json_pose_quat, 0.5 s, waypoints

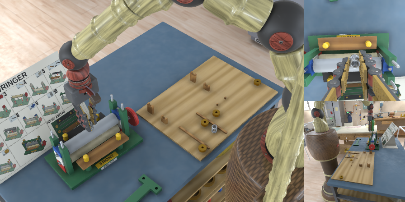R 579 313 1087, 0 -1 -100, 5 100 -1, 18. Base. Camera -245 782 2110, 52 -47 -71, -70 -71 -4
{"arm": {"position": [0.579, 0.313, 1.087], "rotation": [0.002, -0.024, -1.000, 0.005], "gripper": 0.018}, "base": [0.000, 0.000, 0.000]}

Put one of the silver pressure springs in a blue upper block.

{"arm": {"position": [0.641, 0.405, 1.077], "rotation": [0.002, -0.002, -1.000, 0.001], "gripper": 0.014}}
